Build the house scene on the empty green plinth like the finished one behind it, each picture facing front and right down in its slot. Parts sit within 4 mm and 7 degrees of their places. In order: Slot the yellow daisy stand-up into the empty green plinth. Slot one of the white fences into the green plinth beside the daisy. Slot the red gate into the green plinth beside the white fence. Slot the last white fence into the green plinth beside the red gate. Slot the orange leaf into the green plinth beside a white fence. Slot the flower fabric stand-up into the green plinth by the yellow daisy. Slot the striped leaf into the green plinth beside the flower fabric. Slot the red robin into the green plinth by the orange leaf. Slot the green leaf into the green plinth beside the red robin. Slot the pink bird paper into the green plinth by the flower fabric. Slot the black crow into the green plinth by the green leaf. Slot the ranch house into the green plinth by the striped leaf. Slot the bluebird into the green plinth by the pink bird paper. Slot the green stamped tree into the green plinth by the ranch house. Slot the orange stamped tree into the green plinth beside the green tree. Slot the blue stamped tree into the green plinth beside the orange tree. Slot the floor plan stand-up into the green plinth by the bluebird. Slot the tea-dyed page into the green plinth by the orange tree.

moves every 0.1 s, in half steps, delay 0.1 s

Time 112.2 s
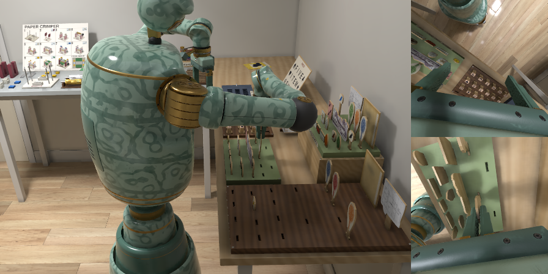C527 R543666562498600500600502501006e560610491 L492634606500600500458500591110e446584661

R498484500
R500476500
R500474498
R500472498
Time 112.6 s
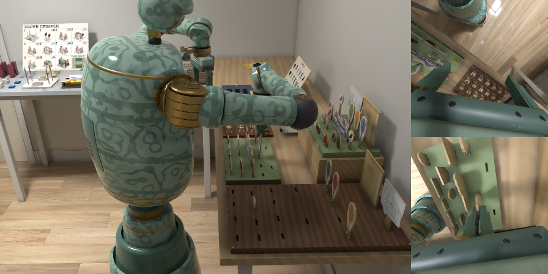C527 R543662562498600500600502501006e560608491 L492634606500600500458500591110e446584661

R498470500
R500460500
R501446498
R509440479500500500513
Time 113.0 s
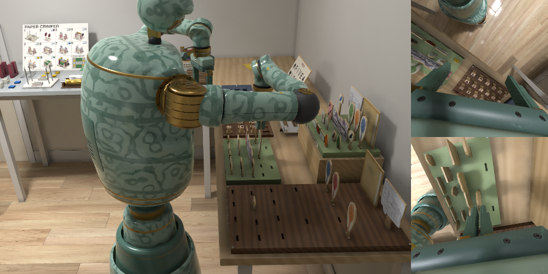C527 R543653562499600500600501501006e561603492 L492634606500600500458500591110e446584661

R520444449e512472449
R534462421
R540484405500500500500
R543498400
